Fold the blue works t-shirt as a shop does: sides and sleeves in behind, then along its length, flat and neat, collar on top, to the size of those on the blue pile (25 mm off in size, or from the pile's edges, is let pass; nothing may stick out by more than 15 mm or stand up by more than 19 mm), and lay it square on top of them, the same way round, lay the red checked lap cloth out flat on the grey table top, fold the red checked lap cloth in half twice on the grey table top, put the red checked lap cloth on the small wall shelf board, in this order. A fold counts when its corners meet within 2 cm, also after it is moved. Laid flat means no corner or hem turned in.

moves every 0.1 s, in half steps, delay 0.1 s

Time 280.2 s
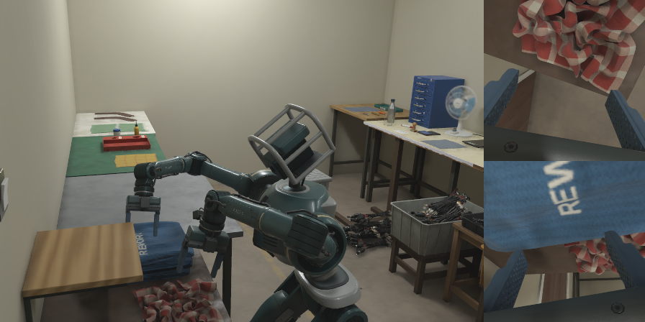C518 R416683600503586449594514530080e452648692 L468678533472596491591529529090e536623484

R484504481479498485500
R486504482477496484500
R483506483479496485500
R476506478484498488500
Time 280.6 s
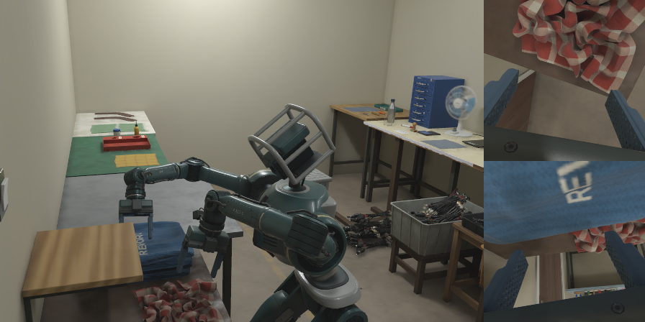C518 R413684596514575435595508530080e450654690 L468678533472596491591529529090e536623484

R471506472490498490500
R466506468491500491500
R463510469493500493500
R463508469493500495500
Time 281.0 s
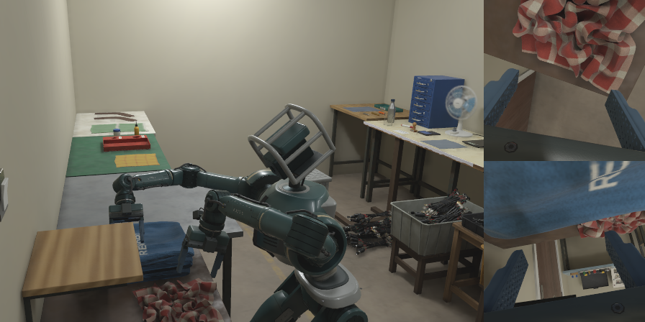C518 R406685590521567429595503531080e447658682 L468678533472596491591529529090e536623484

R466508468493500495500
R473506476495500497500
R482506484498500496500
R489502492
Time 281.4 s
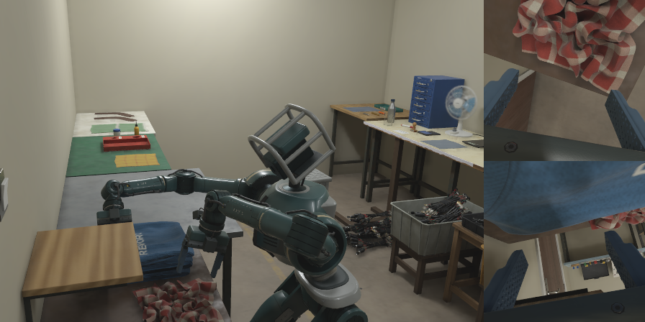C518 R399687584524563426595500531080e444660672 L468678533472596491591529529090e536623484

R497500498
hold
hold
hold
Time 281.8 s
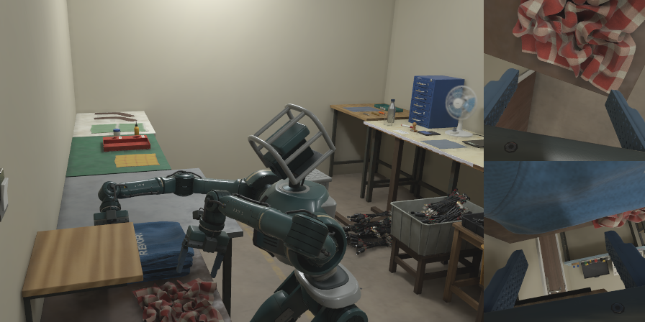C518 R398687583525562426595500531080e443661669 L468678533472596491591529529090e535623484

hold
R495498514503500502500
R490496532507502505500
R483492554511502508500
R481490572516500509500e508472527
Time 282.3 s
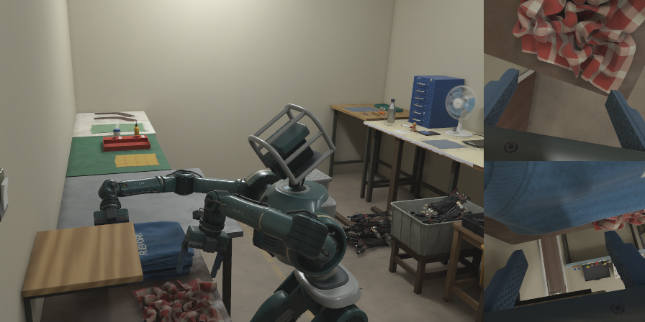C518 R397687586523564427595501531080e444660671 L468678533472596491591529529090e535623484

R480490577516500509500
R479490578516500509500
R478490580517500510500
R477490577517502510500
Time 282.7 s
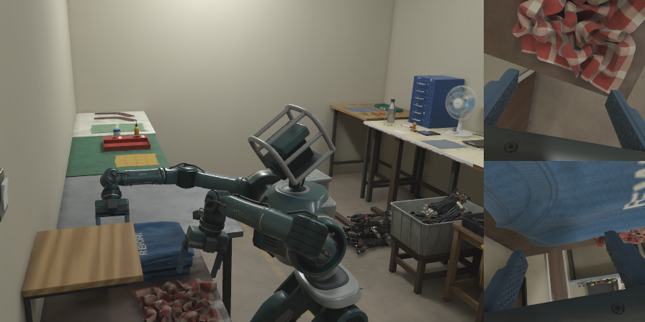C518 R392684605517575436595504531080e446654678 L468678533472596491591529529090e536623484

R479496578519502508500
R478504580520500507500
R478508580518500506500
R478508580518502506500
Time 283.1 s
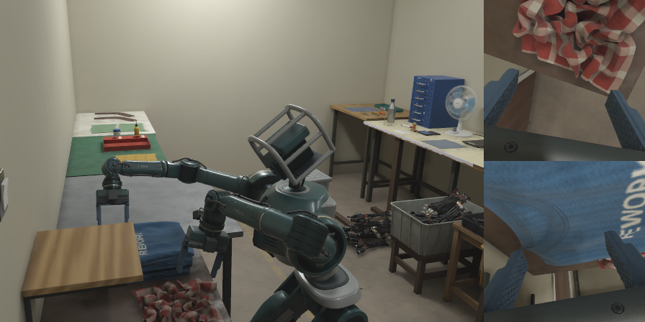C518 R388684620513583445595506531080e447651681 L468678533472596491591529529090e536623484

R478506580518502506500
R478506575518500506500
R482504560515500506500
R488504541510500503500
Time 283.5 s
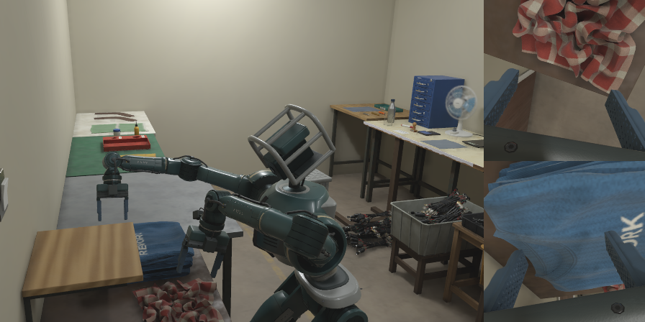C518 R383685637509590457595506530080e448650683 L468678533472596491591529529090e536623484

R494502523
R498500506502500501500
hold
hold
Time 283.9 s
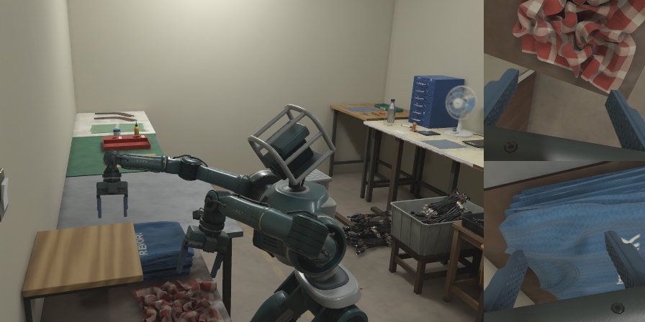C518 R381685643507592461595505531080e448649683 L468678533472596491591529529090e536623484

R496504502504500501497
R491506506510500503493
R486510512518502506500
R484512516523502506495
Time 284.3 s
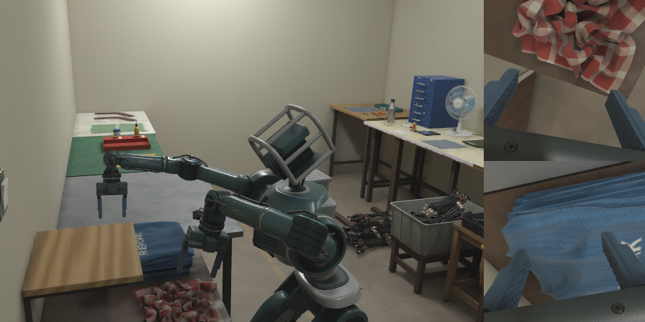C518 R380686644506593465595505531073e448649682 L468678533472596491591529529090e536623484

R481512516525500506500
R480512518525500506496
R480514518525502506500
R482514519525502506500
